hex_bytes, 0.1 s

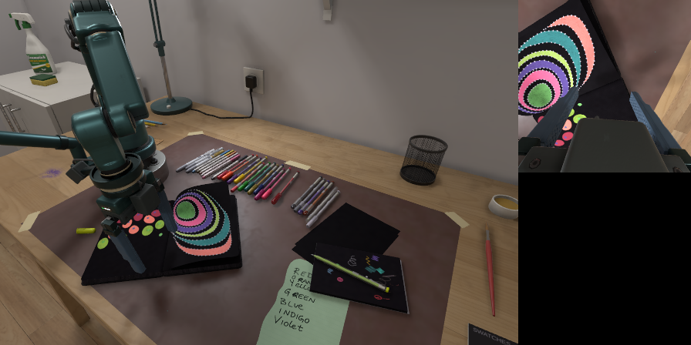R -190 388 357, 10 99 6, -39 9 -92, 80. Camera 434, -1 56 83, 100 2 0

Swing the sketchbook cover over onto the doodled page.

800800800800800800000
